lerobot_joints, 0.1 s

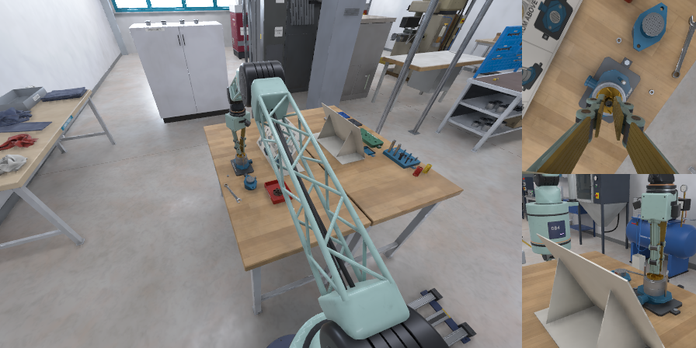R joints 3 67 51 0 62 -26, 1081 -47 138, 0 0 -100, -40 92 0, 17. Torso joints 281. Camera 59 182 858, 70 -25 -66, -34 -94 0
{"j1.pos": 2.7, "j2.pos": 67.2, "j3.pos": 51.2, "j4.pos": 0.3, "j5.pos": 61.5, "j6.pos": -26.1, "grip.pos": 10, "t1.pos": 280.8}

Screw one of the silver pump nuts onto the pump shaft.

{"j1.pos": 2.7, "j2.pos": 67.2, "j3.pos": 51.1, "j4.pos": 0.3, "j5.pos": 61.7, "j6.pos": -45.3, "grip.pos": 10, "t1.pos": 280.8}
